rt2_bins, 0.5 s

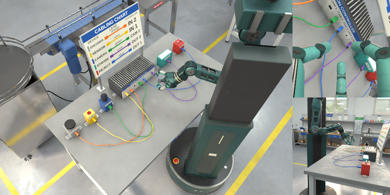R 129 374 159, 47 61 -64, 88 -27 39, 42, tips 0 -29 152, 26 15 153, -25 15 152. Base. Camera -817 329 1311, 57 8 -82, 13 -99 0

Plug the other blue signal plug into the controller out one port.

1 128 128 128 128 128 128 182 128 128 128 128 128 128 128 128 128 128 128 128
